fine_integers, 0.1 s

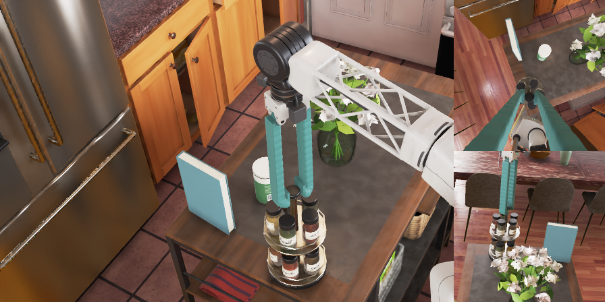R 560 357 307, 0 0 -100, 36 -93 0, 33. Camera -420 527 1450, 71 -2 -70, -14 -98 -11
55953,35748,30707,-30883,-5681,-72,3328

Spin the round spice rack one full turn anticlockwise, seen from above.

56059,35766,30492,-30893,-5649,-62,5254
